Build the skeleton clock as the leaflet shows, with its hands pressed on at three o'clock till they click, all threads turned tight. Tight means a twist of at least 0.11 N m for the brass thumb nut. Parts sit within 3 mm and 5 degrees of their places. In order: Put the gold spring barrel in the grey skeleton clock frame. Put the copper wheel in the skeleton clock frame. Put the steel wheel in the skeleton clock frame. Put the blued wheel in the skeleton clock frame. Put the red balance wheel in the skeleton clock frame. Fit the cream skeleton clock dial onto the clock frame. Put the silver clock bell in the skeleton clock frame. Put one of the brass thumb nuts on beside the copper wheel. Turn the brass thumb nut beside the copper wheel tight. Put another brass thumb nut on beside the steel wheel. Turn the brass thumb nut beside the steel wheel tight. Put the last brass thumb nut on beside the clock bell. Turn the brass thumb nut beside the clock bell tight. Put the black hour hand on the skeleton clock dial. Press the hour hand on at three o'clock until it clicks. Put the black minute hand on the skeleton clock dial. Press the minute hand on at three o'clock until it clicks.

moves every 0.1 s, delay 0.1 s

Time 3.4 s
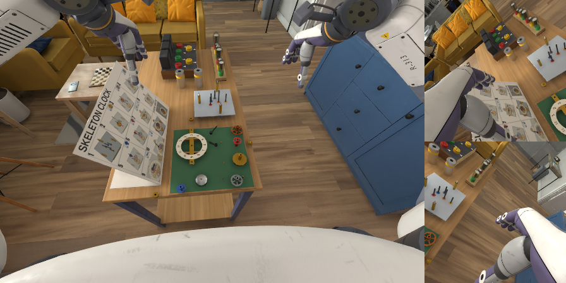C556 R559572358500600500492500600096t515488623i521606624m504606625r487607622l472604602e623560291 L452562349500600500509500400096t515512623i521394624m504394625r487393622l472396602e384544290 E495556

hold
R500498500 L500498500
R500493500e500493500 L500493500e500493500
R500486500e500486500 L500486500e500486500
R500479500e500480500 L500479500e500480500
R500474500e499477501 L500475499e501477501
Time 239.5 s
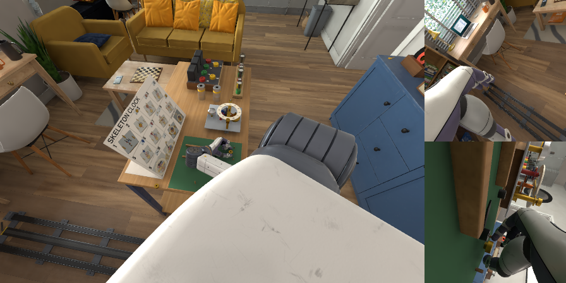C555 R523680358588548496504501600017t515524625i515568625m507543573r490540565l479539559e546634290 L381563276500600500578500438096t515512623i521394624m504394625r487393622l472396602e376544186 E448555

Rr500500501
hold
R500498500
R500489500e500500496
R500480500500500502500e503500494
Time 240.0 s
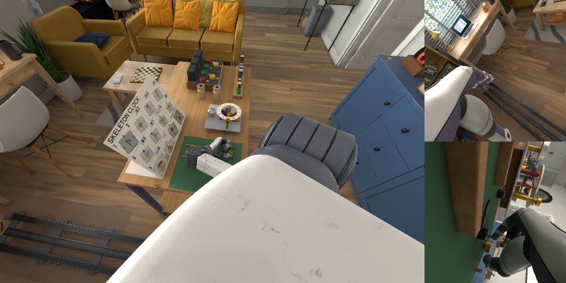C555 R523679358588548496504501600017t515524624i515569626m507543574r490540566l479539559e546634290 L381563276500600500578500438096t515512623i521394624m504394625r487393622l472396602e376544186 E448555

R500482500500500508500
R502490500501500513500
R502495500501500516500
R502496500501500517500
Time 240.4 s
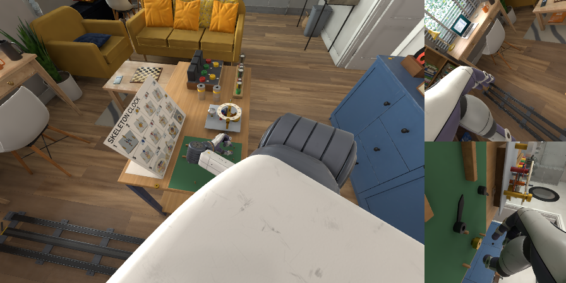C555 R523673358581559497504501600017t515524624i515569626m507543574r490540566l479539559e549634287 L381563276500600500578500438096t515512623i521394624m504394625r487393622l472396602e376544186 E448555

R502497500500500517500
R502497499500500516500
R502497499501500516500
R502497500501500516500
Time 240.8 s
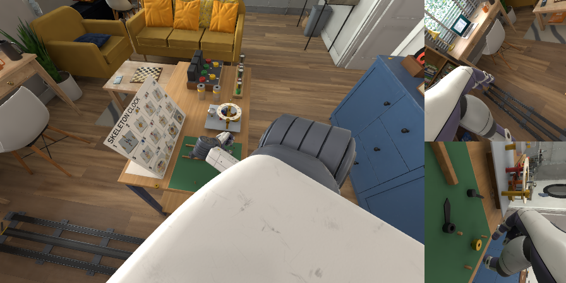C555 R523672357565576497503502600017t515524624i515569626m507543574r490540566l479539559e554633282 L381563276500600500578500438096t515512623i521394624m504394625r487393622l472396602e376544186 E448555

R503497500501500517500
R503496500501500517500
R503496499501500517500e521493492
R502497499501500516500e522491494
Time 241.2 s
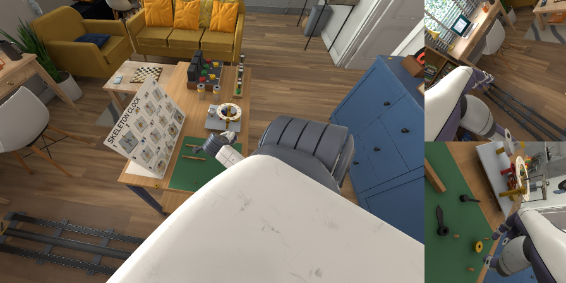C555 R523672357545589498503501600017t515524624i515569626m507543574r490540566l479539559e560632277 L381563276500600500578500438096t515512623i521394624m504394625r487393622l472396602e376544186 E448555

R503497500501500516500
R503498500501500517500
R504499499501500517500
R504499498501500517500e521489489
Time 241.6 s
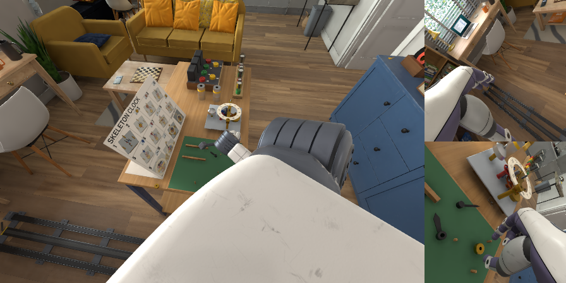C555 R523671357523597499503500600017t515524624i515569626m507543574r490540566l479539559e567628273 L381563276500600500578500438096t515512623i521394624m504394625r487393622l472396602e376544186 E448555

R504499498501500517500e522487490
R504499499501500516500
R503500500500500510500
R501500500500500504500
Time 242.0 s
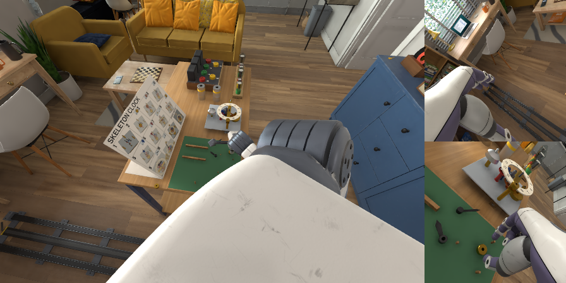C555 R524671357501600500503500600017t515524624i515569626m507543574r490540566l479539559e575624268 L381563276500600500578500438096t515512623i521394624m504394625r487393622l472396602e376544186 E448555

hold
hold
hold
Rt500499500i500502500
Rt500491502i501511502m499501512
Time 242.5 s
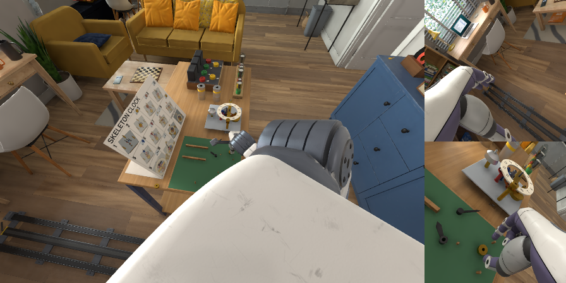C555 R524671357500600500503500600017t515524624i515569626m507543574r490540566l479539559e576623267 L381563276500600500578500438096t515512623i521394624m504394625r487393622l472396602e376544186 E448555

Rt500479502i503523502m498511532
Rt500470499i506529499m497537546
Rt500474497i506524497m500558536
Rt500484497i505514497m502545516
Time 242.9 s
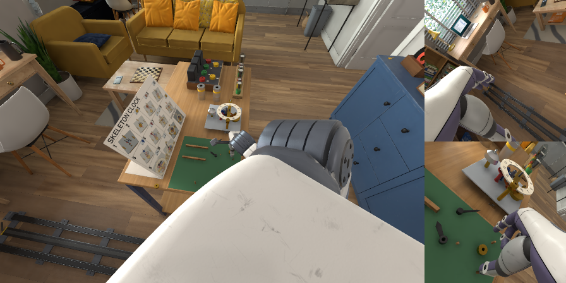C555 R524671357500600500503500600055t515504626i518592627m504556609r490540566l479539559e576623267 L381563276500600500578500438096t515512623i521394624m504394625r487393622l472396602e376544186 E448555

Rm502528502
hold
hold
R500501500t500510501i500495501m500494500
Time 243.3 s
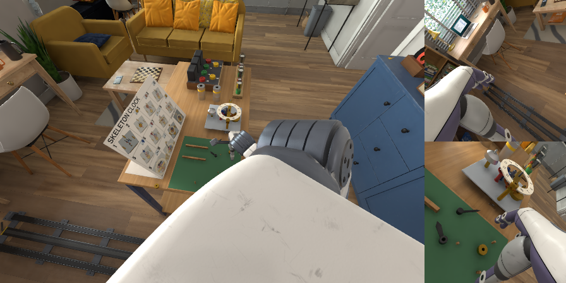C555 R524671357500600500503500600096t515488623i523606624m506605625r490540566l479539559e576623267 L381563276500600500578500438096t515512623i521394624m504394625r487393622l472396602e376544186 E448555

R500502500t500516501i500488501m500488500
R500502500t500514501i500486501m500488500
R500502500500499500500t500512500i500489500m500488500
R500502500t500512500i500489500m500488500
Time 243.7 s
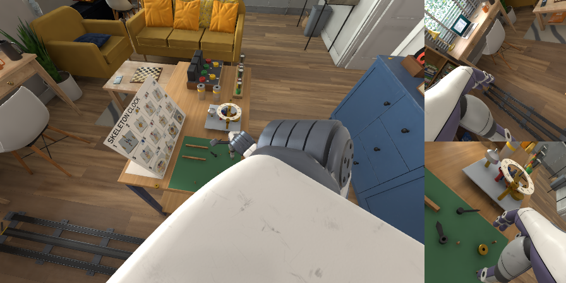C555 R524671357500600500503500600077t515503624i523594626m506595625r490540566l479539559e576623267 L381563276500600500578500438096t515512623i521394624m504394625r487393622l472396602e376544186 E448555

R500502500t500513500i500489500m500488500
R500502500t500512500i500489500m500488500
R500502500500499500500t500510500i500488500m501488500
R500502500t500499500i500499500m500499500
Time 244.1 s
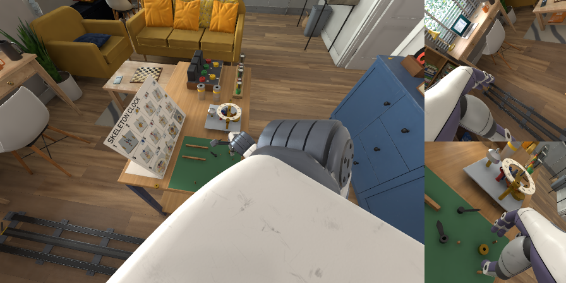C555 R524672357500600500502500600048t515517625i523580626m506580626r490540566l479539559e576623267 L381563276500600500578500438096t515512623i521394624m504394625r487393622l472396602e376544186 E448555

R500502500t500499500i500499500m500499500r500500499
R499502500t500499500i500498500m500498500r500501500
R499502500500499500500t500502500r500500499
R500502500r500500499
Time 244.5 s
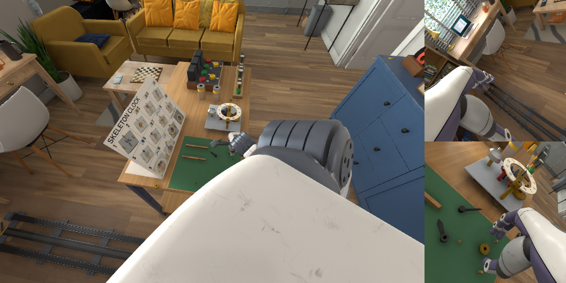C555 R524673357500600500501500600041t515519625i523575626m506575626r490540566l479539559e576623267 L381563276500600500578500438096t515512623i521394624m504394625r487393622l472396602e376544186 E448555

R500502500t500502500i500499500r500500501
R500502500t500502500i500499500m500499500r500501500
R500503500500499500500i500498500r500500501
Rt500502500m500498500r500500499
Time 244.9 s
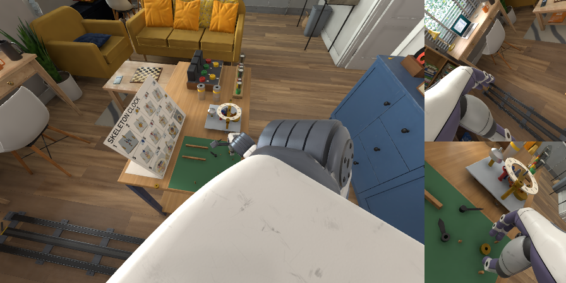C555 R524674357500600500500500600036t515521625i523572626m506572626r490540566l479540559e576623267 L381563276500600500578500438096t515512623i521394624m504394625r487393622l472396602e376544186 E448555

R500502500t500502500r500499500
R500502500i500499500r500500499
R500503500m500499500r500500501
R500507500500499500500
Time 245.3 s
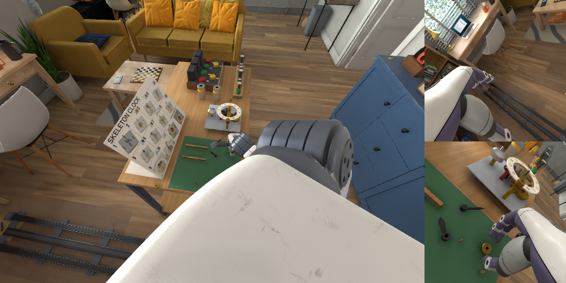C555 R524675357500600500499500600033t515523625i523571626m506571625r490540565l479540559e576623267 L381563276500600500578500438096t515512623i521394624m504394625r487393622l472396602e376544186 E448555

R500512500
R500512500
R500510500
hold
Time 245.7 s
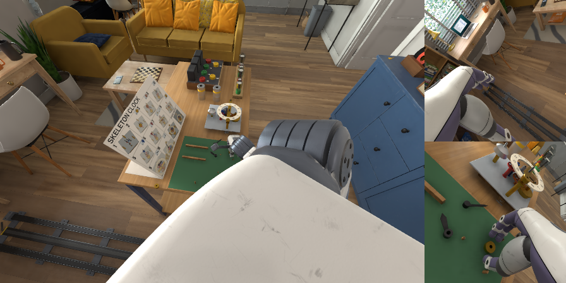C555 R524678357500600500498500600032t515523625i523570626m506570625r490540566l479540559e576623267 L381563276500600500578500438096t515512623i521394624m504394625r487393622l472396602e376544186 E448555

hold
hold
Rt500506500i501494500m500495500
hold
Rt500506500i500494500m500494500
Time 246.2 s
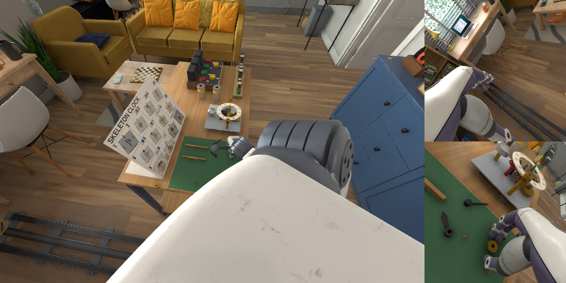C555 R524680357500600500498500600029t515525625i524569626m506569626r490540566l479540559e576623267 L381563276500600500578500438096t515512623i521394624m504394625r487393622l472396602e376544186 E448555

Rt500505500i500494500m500494500
Rt500505500i500494500m500494500
Rt500505500i500494500m500494500
Rt500503499i499498499m500499499
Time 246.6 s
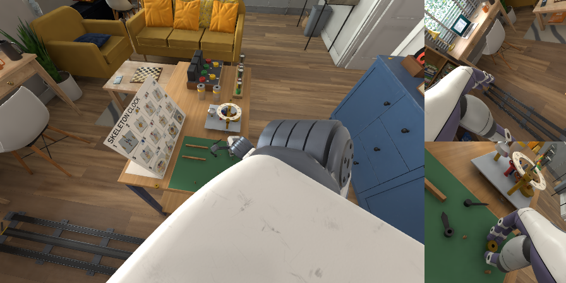C555 R524680357500600500498500600016t515531625i524561626m506561626r490540566l479540559e576623267 L381563276500600500578500438096t515512623i521394624m504394625r487393622l472396602e376544186 E448555

R500501500t501508497i499497498m500498498r500500499
Rt501513496i499495498m500496498r500500497l500500497
Rt501513496i499493498m500495498
Rr500500497
